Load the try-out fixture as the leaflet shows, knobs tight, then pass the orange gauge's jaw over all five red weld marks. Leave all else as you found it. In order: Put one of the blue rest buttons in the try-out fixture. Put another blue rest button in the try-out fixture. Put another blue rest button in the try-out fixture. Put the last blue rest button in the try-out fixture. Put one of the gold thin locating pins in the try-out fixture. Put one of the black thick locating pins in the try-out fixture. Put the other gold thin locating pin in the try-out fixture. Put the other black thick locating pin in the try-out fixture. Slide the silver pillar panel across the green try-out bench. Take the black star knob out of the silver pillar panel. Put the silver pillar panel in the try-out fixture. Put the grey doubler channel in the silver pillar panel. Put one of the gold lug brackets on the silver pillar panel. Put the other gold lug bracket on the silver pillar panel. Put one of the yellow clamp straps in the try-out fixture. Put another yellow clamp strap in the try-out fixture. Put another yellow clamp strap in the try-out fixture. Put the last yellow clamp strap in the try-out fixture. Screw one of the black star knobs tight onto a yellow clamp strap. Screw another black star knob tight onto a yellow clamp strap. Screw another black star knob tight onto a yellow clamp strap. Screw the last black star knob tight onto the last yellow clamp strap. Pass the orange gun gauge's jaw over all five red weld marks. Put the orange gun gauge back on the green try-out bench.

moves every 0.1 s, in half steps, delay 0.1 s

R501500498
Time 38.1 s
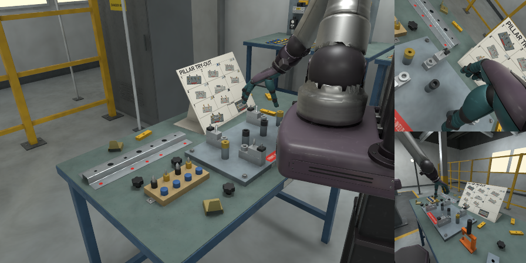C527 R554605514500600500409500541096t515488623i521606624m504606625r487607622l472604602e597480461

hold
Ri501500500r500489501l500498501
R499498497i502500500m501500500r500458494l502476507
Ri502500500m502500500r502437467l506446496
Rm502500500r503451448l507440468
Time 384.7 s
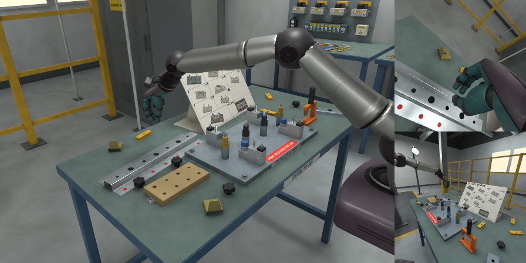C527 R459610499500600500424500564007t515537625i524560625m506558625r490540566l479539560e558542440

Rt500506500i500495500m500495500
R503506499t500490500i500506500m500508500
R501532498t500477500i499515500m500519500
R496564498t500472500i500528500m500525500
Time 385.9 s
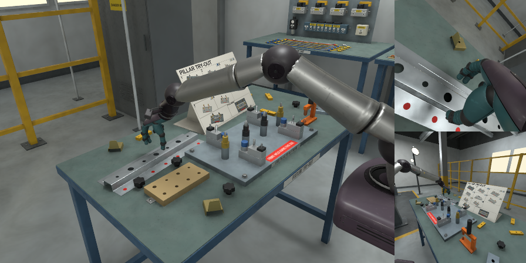C527 R456637498500600500423500564064t515507624i523586626m506586625r490540566l479539560e552552442

hold
hold
R503522499t500502500i500501500m500499500
R502546501500498500500t500507500i500498500m500497500r500500499l500500499
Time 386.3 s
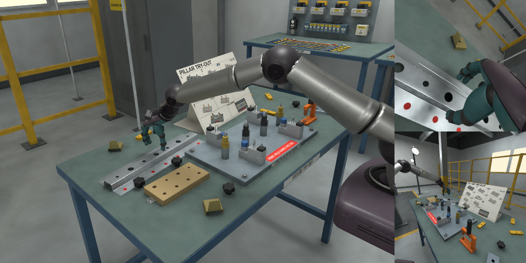C527 R456637498500600500423500564063t515508624i523586626m506586625r490540566l479539560e551552442

R502566501t500503500i500497500r500501500
R502566501t500506500m500497500r500500499
R504548500i500497500m500495500r500500501
R504530500t500504500i500496500m500495500
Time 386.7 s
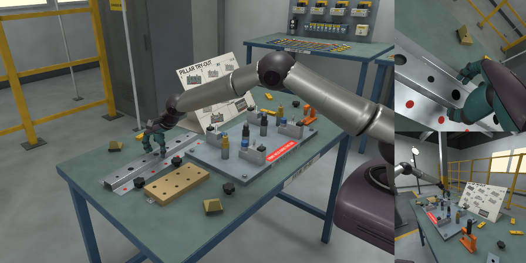C527 R456647498500600500422500563053t515514624i523583626m506581626r490540566l479539559e549557443

Rt500504500i500496500m500495500
Ri500495500m500495500
Rt500503500i500495500m500495500
Rt500504500i500495500m500499500r500500499
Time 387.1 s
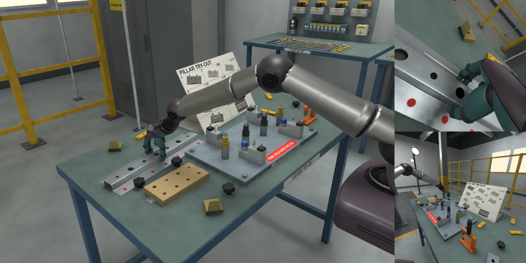C527 R456649498500600500422500563044t515517624i523577626m506576626r490540567l479539559e549558443

Rt500499500i500494500
Rt500503499i500497499m500497499
Rt501515497i500492498m500491497r500500498l500501499
Rt502527494i499487497m499486496r500500497l501500497
Rt502531491i498484497m499484495r500500497l501501497
Rr500500497
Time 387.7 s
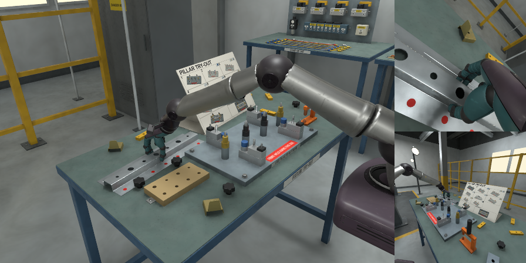C527 R456649498500600500422500563040t515519624i524575625m506575625r490540563l479539557e549558443

R503498499t503531491i498484496m500484495r500500497l500500498
Rr500500497l500500498
Ri499483496r500500497l500500498
R503496499
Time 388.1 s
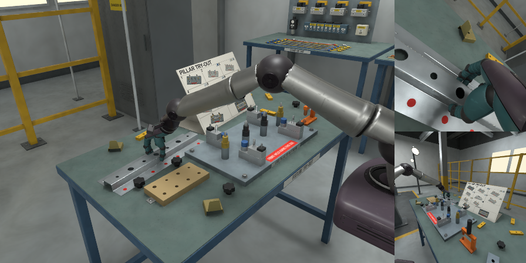C527 R456649498500600500422500563040t515520624i523574625m506574625r491540559l479540554e549558443

R503488499r500501497l500501498
R503464499
R503432499
R504382500501500503500m499483495r499501499l500501499
R508338502
